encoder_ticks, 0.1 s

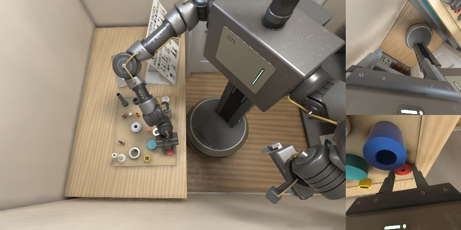R joints 74 12 -118 92 -30 -24 -80, 495 12 27, 24 40 -88, -86 51 0, 47. L joints -10 139 37 140 -57 48 160, 304 317 471, -11 0 -99, -23 -97 3, 110. Torso joints 814. Base. Camera 535 172 1045, -17 -29 -94, -78 63 -5
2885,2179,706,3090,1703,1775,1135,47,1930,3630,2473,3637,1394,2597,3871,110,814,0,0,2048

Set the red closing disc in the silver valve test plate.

2921,2201,715,3134,1678,1776,1159,37,1931,3630,2473,3638,1394,2598,3873,110,815,0,0,2048
